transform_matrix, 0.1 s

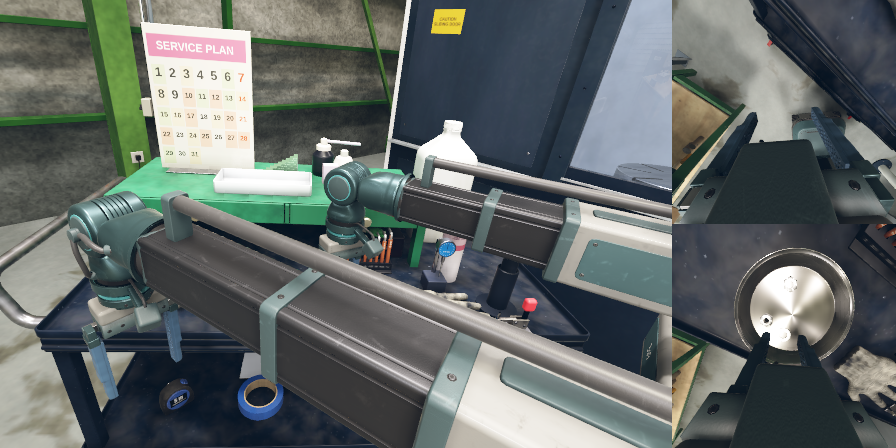R 608 -64 908, -1 0 -100, -34 -94 0, 40. L 693 270 908, 0 0 -100, 0 -100 0, 80. Camera 263 386 1346, 57 -70 -44, -75 -66 7
right matrix: 0.940 -0.340 -0.006 0.608 -0.340 -0.940 -0.003 -0.064 -0.005 0.005 -1.000 0.908; gripper: 0.040
left matrix: 1.000 0.000 -0.002 0.693 0.000 -1.000 0.000 0.270 -0.002 0.000 -1.000 0.908; gripper: 0.080

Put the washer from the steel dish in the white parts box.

right matrix: 0.940 -0.340 -0.006 0.608 -0.340 -0.940 -0.003 -0.064 -0.005 0.005 -1.000 0.900
left matrix: 1.000 0.000 -0.001 0.692 0.000 -1.000 0.000 0.270 -0.001 0.000 -1.000 0.901
